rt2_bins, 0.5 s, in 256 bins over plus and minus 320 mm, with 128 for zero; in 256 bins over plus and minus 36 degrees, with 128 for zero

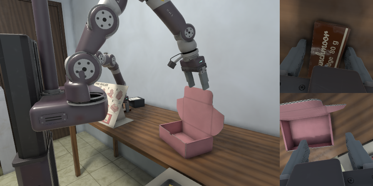R 516 -219 328, 36 0 -93, 3 -100 1, 70. L 426 561 16, 9 2 -100, 29 -96 0, 73. Base. Camera 15 -761 446, 38 90 -20, 92 -40 -3

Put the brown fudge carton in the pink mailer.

0 128 128 128 128 128 128 66 128 128 127 128 127 128 72 128 128 128
